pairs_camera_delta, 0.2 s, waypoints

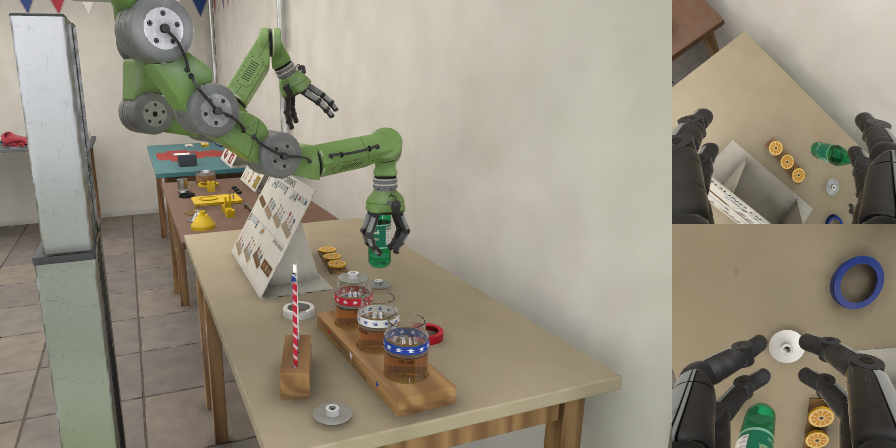R 123 59 1461, 2 97 25, -96 8 -26, 28, tips 18 -22 147, 18 22 147, -18 22 147, -18 -22 146. L -72 -326 1770, 45 74 50, 83 -14 -54, 126, tips 18 74 147, 18 -74 147, -18 -74 147, -18 74 147. Base. Camera 543, -1 -97 -25

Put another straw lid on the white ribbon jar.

R: position x=-1 y=-1 z=-2 rotation rx=+0.1 ry=+0.0 rz=-0.1 thumb thumb_x=+0 thumb_y=+0 thumb_z=+0 index index_x=+0 index_y=+0 index_z=+0 middle middle_x=+0 middle_y=+0 middle_z=+0 ring ring_x=+0 ring_y=+0 ring_z=+0 | L: position x=-2 y=-1 z=-2 rotation rx=+0.1 ry=+0.0 rz=-0.1 ring ring_x=+0 ring_y=+0 ring_z=+0
